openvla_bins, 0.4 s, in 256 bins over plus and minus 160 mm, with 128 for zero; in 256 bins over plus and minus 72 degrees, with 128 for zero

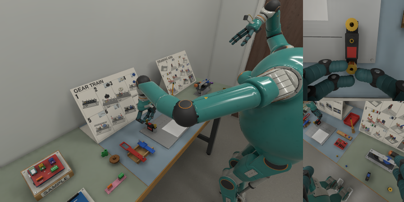R 527 -358 946, -61 70 37, 6 -43 90, 126, tips 0 -75 146, 12 74 147, -12 74 147. L -33 114 866, 3 86 50, -68 38 -62, 4, tips 0 11 129, 12 -16 131, -12 -5 129. Base. Camera 589, -2 -86 -51

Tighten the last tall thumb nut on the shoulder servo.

128 128 128 128 128 128 255 128 128 128 128 128 128 128 128 128 132 127 129 131 201 171 0 128 128 128 128 129 128 128 128 128 128 128 128
